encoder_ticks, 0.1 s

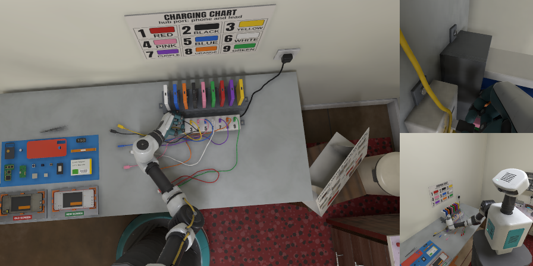R joints 0 31 69 -37 -76 36, 298 -626 872, -59 -62 -52, 70 -71 5, 4, tips 18 34 106, 18 61 108, 7 45 63, -11 43 56, -22 41 51. Torso joints 430. Base. Camera 84 -477 2091, 11 -12 -99, -77 -64 -1
2053,2396,2838,1623,1180,2455,4,18,34,106,18,61,108,7,45,63,-11,43,56,-22,41,51,430,0,0,2048

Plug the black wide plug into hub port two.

2053,2395,2836,1622,1181,2455,0,20,46,100,20,49,101,7,45,63,-11,43,56,-22,41,51,430,0,0,2048
